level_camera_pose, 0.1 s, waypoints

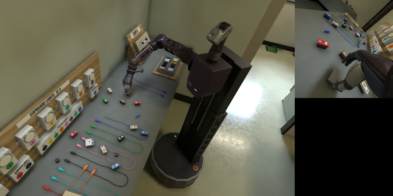R -47 957 1072, 0 100 0, -35 0 -94, 56, tips 13 5 105, 20 73 105, 5 73 105, -8 34 55, -18 33 50. Base. Camera 1026, 7 70 71, 99 -10 0
R488739518500600500465500406056t500500500i500500500m500500500r500500500l500500500 B500500500

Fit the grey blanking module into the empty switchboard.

R488742518500600500465500406055
